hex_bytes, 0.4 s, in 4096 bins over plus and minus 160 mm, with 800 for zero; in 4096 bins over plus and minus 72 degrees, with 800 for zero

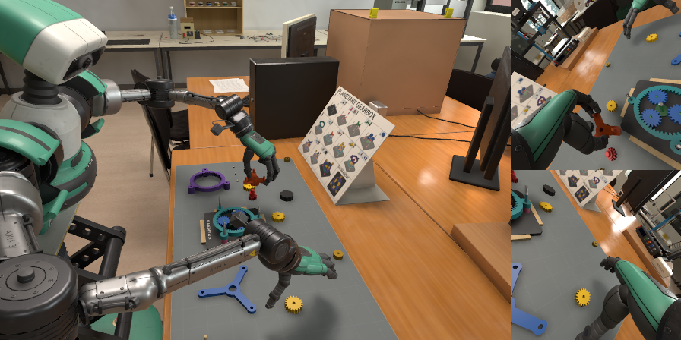R 95 577 528, 0 100 0, 77 0 64, 96, tips 15 -27 114, 21 121 114, 4 122 116, -13 123 111, -28 115 94. L 21 524 891, 1 100 1, -90 0 43, 42, tips 14 -14 124, 24 -72 126, 6 -71 125, -10 -41 57, -22 -41 52. Base. Camera 1377, 1 49 87, 100 -2 0

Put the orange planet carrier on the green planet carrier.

800800800800800800000800800800800800800800800800800800800800800800C5D8297DE8097FF9C9B74800800800800800800800800800800800800800800800800800800
